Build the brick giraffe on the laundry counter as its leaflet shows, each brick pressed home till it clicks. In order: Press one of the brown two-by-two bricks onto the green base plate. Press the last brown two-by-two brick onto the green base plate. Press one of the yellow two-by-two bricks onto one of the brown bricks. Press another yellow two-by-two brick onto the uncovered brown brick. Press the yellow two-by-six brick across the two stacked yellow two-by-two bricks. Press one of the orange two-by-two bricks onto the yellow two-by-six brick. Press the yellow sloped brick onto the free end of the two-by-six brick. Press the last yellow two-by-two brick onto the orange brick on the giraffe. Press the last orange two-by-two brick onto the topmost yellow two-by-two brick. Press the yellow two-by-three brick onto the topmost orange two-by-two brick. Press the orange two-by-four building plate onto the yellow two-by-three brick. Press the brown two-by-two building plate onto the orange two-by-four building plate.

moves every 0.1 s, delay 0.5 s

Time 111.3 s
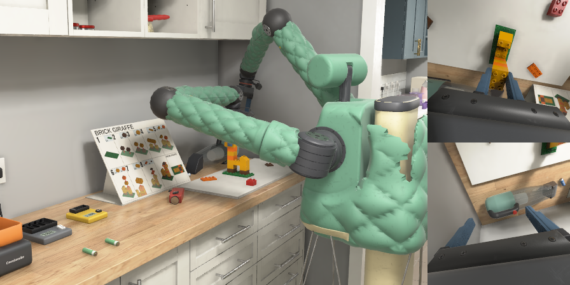C510 R533587907483598494449486415110e565483795 L521614834500600501444501417031e461555723

hold
hold
L501496498e500499500
L501486497500501500500
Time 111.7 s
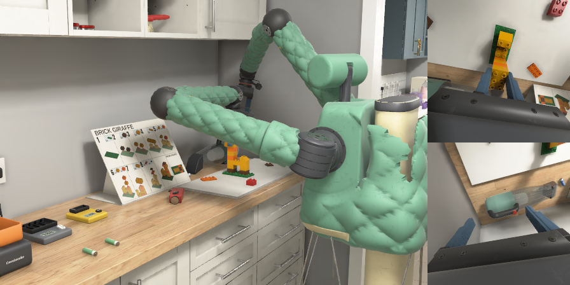C510 R532588907483598494449486415110e565483795 L521614834500600501444501417031e461555723

L499475495500502500532
L490469487500507501500
L480470478500512500500
L472484468500514500500
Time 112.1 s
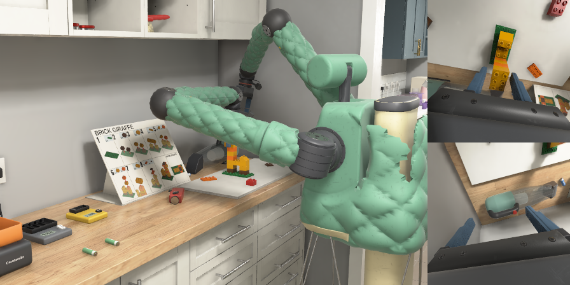C510 R532588908483598494449486415110e565483795 L520615834500600500444500417051e461555723

L468503464500514500500e482514461
L471521466500515500500e483521465
L476533471500515500500e484528470
L481540477500514500500e486532476
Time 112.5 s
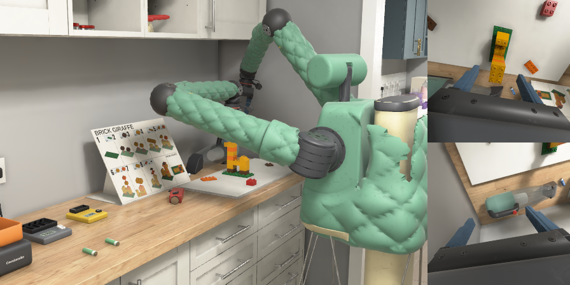C510 R532587908483598494449486415110e565483795 L519607832500600500441500419082e461551720

L483542480500514500500e488532479
L484541481499514500500
L487536483500512501500
L490531487500509501500
